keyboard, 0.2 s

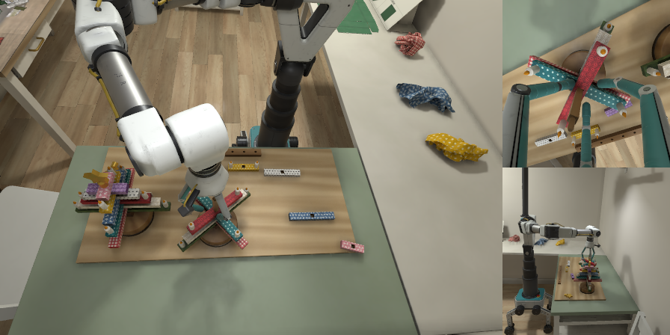R -42 598 237, 3 100 -1, -62 2 78, 42, tips 0 -28 200, 24 14 199, -24 14 199. Base. Camera 740, 8 85 51, 100 -9 0

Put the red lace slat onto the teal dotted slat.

> d2 r1 s2 x1
